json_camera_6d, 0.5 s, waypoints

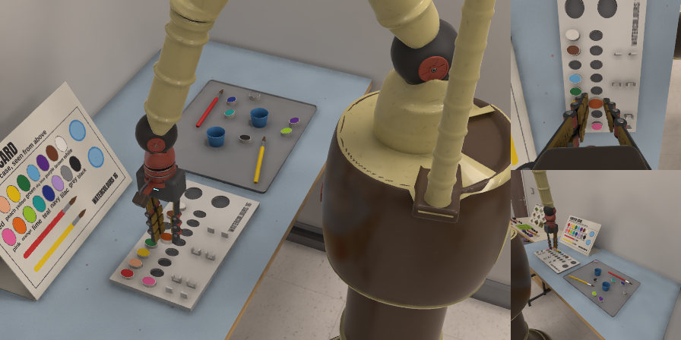R -194 136 1679, 0 75 66, 93 25 -28, 30. Base. Camera 1284, 1 -76 -65
{"arm": {"position": [-0.194, 0.136, 1.679], "rotation": [0.379, -0.607, 0.698, 0.925, 0.253, -0.283], "gripper": 0.030}, "base": [0.000, 0.000, 0.000]}

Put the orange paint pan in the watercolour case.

{"arm": {"position": [-0.216, 0.196, 1.660], "rotation": [0.411, -0.590, 0.695, 0.911, 0.275, -0.306], "gripper": 0.026}, "base": [0.000, 0.000, 0.000]}
